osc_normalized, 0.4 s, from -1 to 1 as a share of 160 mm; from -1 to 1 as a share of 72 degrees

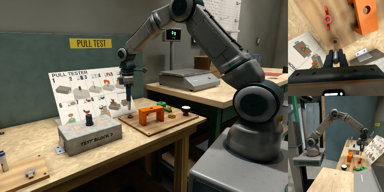R 629 -25 111, 1 -1 -100, -78 63 -2, 15. Base. Camera -7 603 355, 62 -74 -25, -77 -64 -2

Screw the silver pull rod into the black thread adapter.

[-0.031, 0.328, 0.351, -0.008, 0.005, 0.497, 0.99, 0.000, 0.000, 0.000]
